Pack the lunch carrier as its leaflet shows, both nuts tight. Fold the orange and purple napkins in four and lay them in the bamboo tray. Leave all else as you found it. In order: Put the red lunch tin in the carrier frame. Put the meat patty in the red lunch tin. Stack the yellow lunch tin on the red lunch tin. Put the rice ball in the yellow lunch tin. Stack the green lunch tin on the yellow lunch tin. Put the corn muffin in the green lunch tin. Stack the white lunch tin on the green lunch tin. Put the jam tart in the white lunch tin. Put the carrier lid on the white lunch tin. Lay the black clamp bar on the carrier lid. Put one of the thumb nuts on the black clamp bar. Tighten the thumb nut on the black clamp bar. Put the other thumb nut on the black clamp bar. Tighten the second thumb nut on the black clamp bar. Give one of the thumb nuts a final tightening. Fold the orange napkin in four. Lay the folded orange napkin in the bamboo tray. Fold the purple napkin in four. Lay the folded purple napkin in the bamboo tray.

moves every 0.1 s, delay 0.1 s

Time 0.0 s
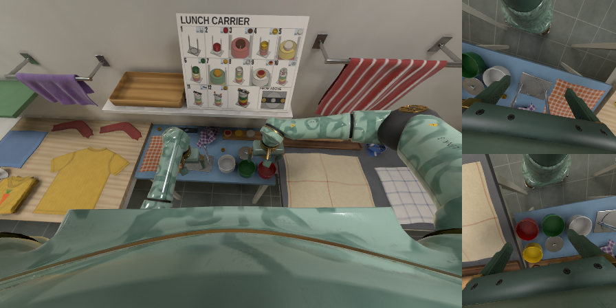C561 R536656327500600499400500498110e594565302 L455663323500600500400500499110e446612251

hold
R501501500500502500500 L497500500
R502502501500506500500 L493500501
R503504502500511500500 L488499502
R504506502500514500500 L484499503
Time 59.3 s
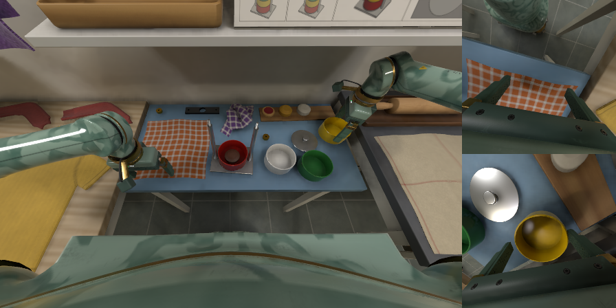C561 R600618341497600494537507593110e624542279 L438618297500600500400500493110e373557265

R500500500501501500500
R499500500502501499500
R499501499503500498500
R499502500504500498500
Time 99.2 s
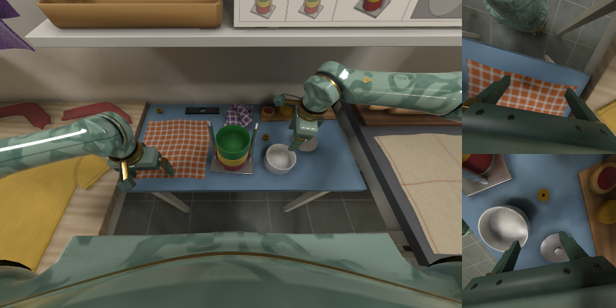C561 R553612326500600504516496599078e614541290 L438618297500600500400500493110e373557265

R507503542504493500496
R506503542503493500500
R504502538503494499500
R501502533502496500500
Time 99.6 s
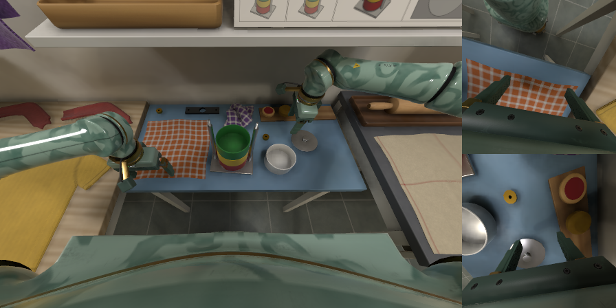C561 R558615347500600508503492600070e609541295 L438618297500600500400500493110e373557265

R499501527501498500500
R498500523
R497499521501500500497
R497499520501500500497
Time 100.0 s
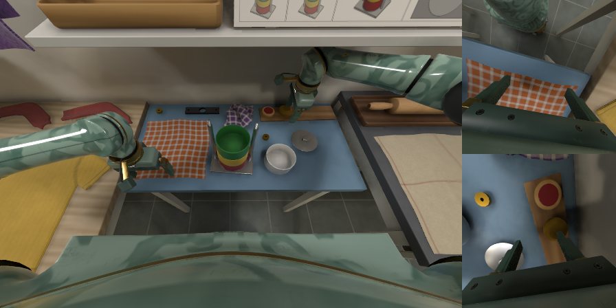C561 R558616360500600509499491600070e601542300 L438619297500600500400500493110e373557265

R498500517
R499500511
R499499505
hold
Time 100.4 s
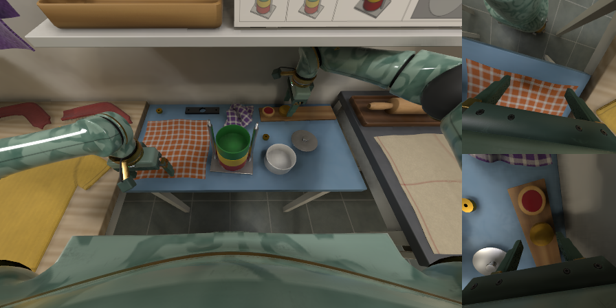C561 R558616367500600510499490600067e595543303 L438619297500600500400500493110e373557265

R500499500
hold
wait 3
R501501501
R501503501
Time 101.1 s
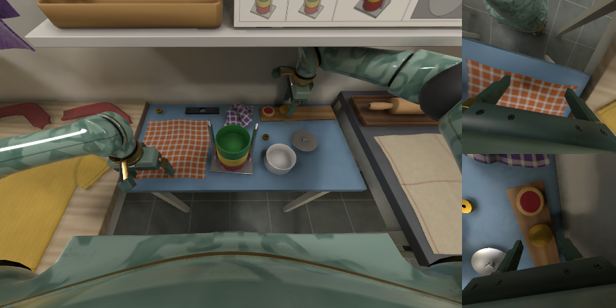C561 R558616368500599510499490599067e595543303 L438619297500600500400500493110e373557265

R501506502
R501507502501501500500
R500508501
R500508500
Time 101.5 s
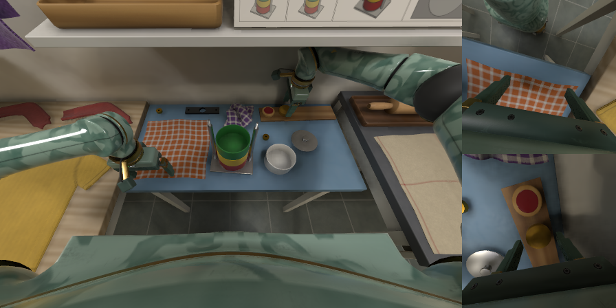C561 R558618369500599510499490599067e594545303 L438619297500600500400500493110e373557265

R500508500
R500508501
R500506500
R500504500
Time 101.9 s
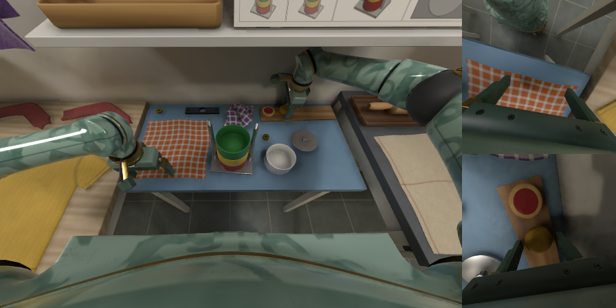C561 R558622369500599511500489599067e593547303 L438619297500600500400500493110e373557265

hold
hold
hold
R500500499500500500497
hold
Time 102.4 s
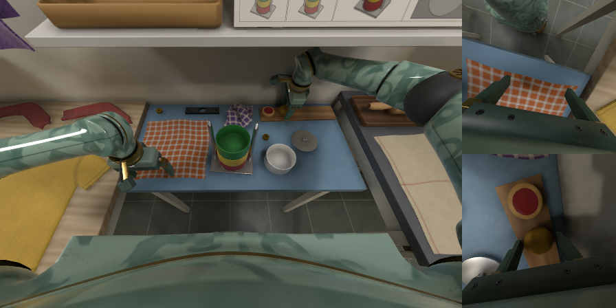C561 R558623370500599511500489599067e593548303 L438619297500600500400500493110e373557265

R501499500500500500497
R501499500
R500499499500500500497
hold
